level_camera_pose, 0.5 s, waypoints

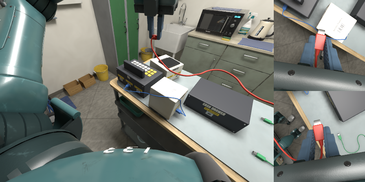R 388 119 205, -12 97 23, 87 -1 49, 17. L 64 116 391, 14 96 25, 90 -1 -44, 17. Base. Head 30 45. Camera 540, 0 71 71, 100 0 0
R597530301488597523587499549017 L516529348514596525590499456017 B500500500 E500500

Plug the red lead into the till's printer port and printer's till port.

R597532302488597523586499550009 L511532350512596524591499458009
